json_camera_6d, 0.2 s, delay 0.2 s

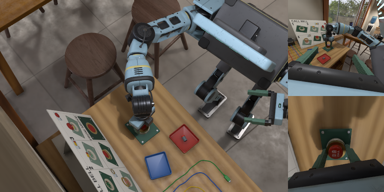R -7 121 1763, 1 43 90, 62 -71 33, 57. L 389 37 1559, -96 -10 27, 24 -83 51, 110. Base. Camera 2481, -1 -43 -90
{"right": {"position": [-0.007, 0.121, 1.763], "rotation": [-0.785, -0.559, 0.269, 0.620, -0.712, 0.331], "gripper": 0.057}, "left": {"position": [0.389, 0.037, 1.559], "rotation": [-0.173, -0.549, -0.818, 0.235, -0.829, 0.507], "gripper": 0.110}, "base": [0.000, 0.000, 0.000]}

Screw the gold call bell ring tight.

{"right": {"position": [-0.007, 0.121, 1.763], "rotation": [-0.806, -0.533, 0.255, 0.591, -0.730, 0.342], "gripper": 0.047}, "left": {"position": [0.389, 0.036, 1.559], "rotation": [-0.173, -0.549, -0.817, 0.235, -0.829, 0.508], "gripper": 0.110}, "base": [0.000, 0.000, 0.000]}
